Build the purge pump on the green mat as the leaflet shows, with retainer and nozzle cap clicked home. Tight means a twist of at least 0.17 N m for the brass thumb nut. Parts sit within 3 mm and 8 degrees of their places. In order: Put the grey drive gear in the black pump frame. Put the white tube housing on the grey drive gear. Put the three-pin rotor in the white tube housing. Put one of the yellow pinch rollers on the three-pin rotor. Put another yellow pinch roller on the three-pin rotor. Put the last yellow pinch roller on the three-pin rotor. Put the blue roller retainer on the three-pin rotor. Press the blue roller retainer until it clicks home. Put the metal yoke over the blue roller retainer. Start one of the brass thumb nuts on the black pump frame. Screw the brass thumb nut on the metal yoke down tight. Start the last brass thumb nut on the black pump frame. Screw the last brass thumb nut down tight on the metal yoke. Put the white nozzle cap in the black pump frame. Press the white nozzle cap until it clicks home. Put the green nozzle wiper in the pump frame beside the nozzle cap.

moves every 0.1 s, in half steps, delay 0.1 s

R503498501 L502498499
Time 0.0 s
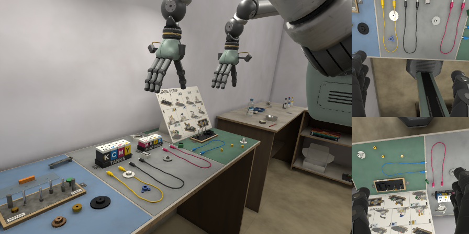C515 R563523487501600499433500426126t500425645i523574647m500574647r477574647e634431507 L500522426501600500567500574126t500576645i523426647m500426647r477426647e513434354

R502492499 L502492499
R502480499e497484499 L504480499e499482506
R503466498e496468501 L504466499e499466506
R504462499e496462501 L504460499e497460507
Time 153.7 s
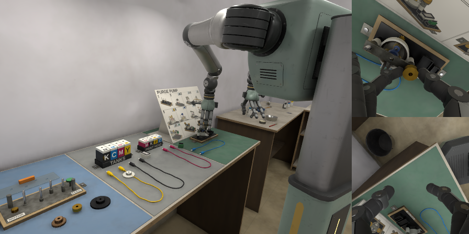C515 R619571556500600500534500406050t500465645i523603629m500533647r477601631e683464542 L554586541501600500540499592020t500520645i523414642m500482647r477413641e522474485

L500498497502606501500e506500502
L500496497502604501500e503500502
L500496497502604501500e500500503
L500498497502598501500e503500502
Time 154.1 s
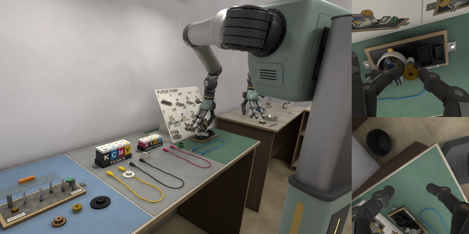C515 R619571556500600500534500406050t500465645i523603629m500533647r477601631e683465542 L554586541501600500589499546020t500520645i523414642m500482647r477413641e522473485

L500496497502560501500
L500496497500522500500
hold
hold
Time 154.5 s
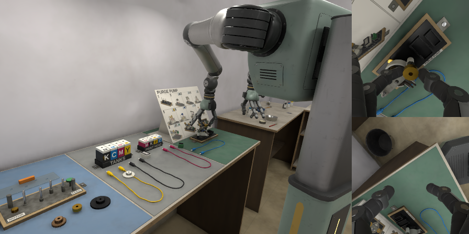C515 R619572556500600500534500406050t500465645i523603629m500533647r477601631e683465542 L554586541501600500600499499020t500520645i523414642m500482647r477413641e523473485

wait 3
L500496497
hold
hold
L500496497501494498500t500497499i500499499m500505499
L500496497501484498500t500501500i500499500m500501500
L500496497500448500500m500499500
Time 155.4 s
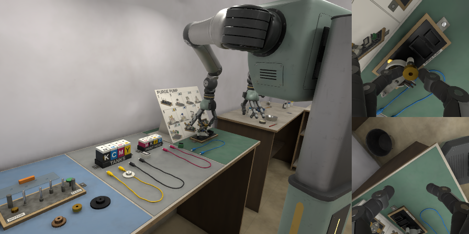C515 R619571556500600500534500406050t500465645i523603629m500533647r477601631e683465542 L554586541501600500600499501021t500520645i523414642m500482647r477413641e522473485

L500496497500412500500t500501500
L501498496498398499500t500501500m500499499
L501500496500396497500t500502500m500499499r500499499
L500500497500394497500i500501501m500497500
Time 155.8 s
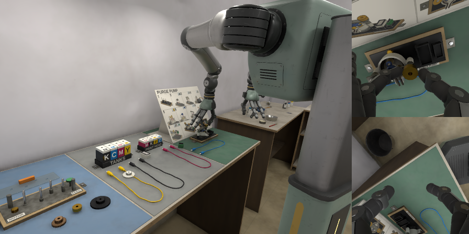C515 R619571556500600500534500406050t500465645i523603629m500533647r477601631e683465542 L554586541501600500584499555024t500522645i523413641m500480647r477413641e520478485

L500498497498392499500m500497500
L501498496498394499500i500499499m500498500r500498499
L498498496498394499500i500491494r500492495e500524497
L498500496498394499500t500501500i500490493r500490492e506508502
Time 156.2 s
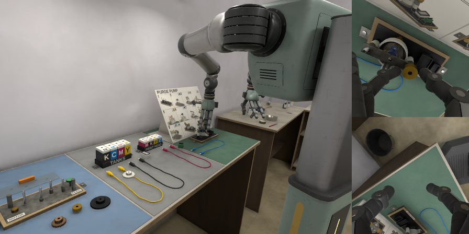C515 R619572556500600500534500406050t500465645i523603629m500533647r477601631e683465542 L554586541501600500509499600029t500523645i523414642m500477647r477411640e517486483

L500498497500394500500i500491494r500490492e508502503
L500498497500394500500i500490492r500492493e508500503
L500498497498394499500i500492493e507498500
L500498497500394497500i500494495r500497497e505500504
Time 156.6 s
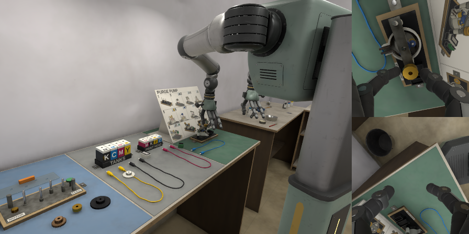C515 R619571556500600500534500406050t500465645i523603629m500533647r477601631e683464542 L554586541501600500434500575029t500524645i523403634m500477647r477400631e518485483

L498498496500394497500i500496497
L498498496498394499500e506504502
L500498497498394499500e509494502
L502496497500394497500i500499499e505500504
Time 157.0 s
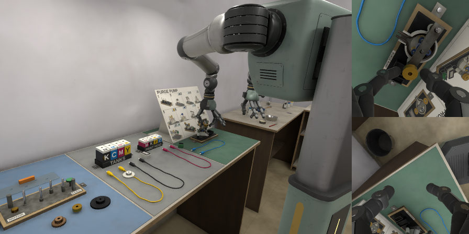C515 R619571556500600500534500406050t500465645i523603629m500533647r477601631e683464542 L554586541501600500400501504029t500524645i523399630m500477647r477398629e518486483

L498498496498394499500i500498498e504502501
L498500496498394499500e504504501
L500498497500392500500e506504502
L498498496500394500500e503504500
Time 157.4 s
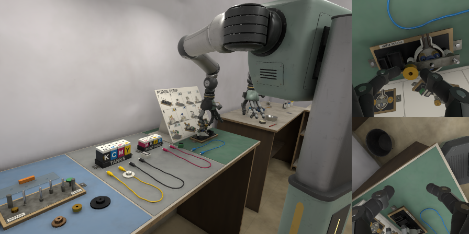C515 R619572556500600500534500406050t500465645i523603629m500533647r477601631e683464542 L554586541501600500421501439029t500524645i523399631m500477647r477398629e518486483

L500498497500394497500e503502502
L501498496500394497500e501500498
L500498497500400497500
L500498497500438500500
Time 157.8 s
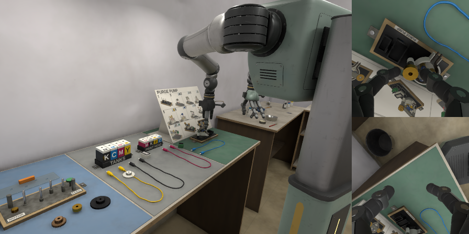C515 R619571556500600500534500406050t500465645i523603629m500533647r477601631e683464542 L554586541501600500489500401029t500524645i523399631m500477647r477398629e517486483

L498500496500480500500
hold
L501498496500500500500
hold
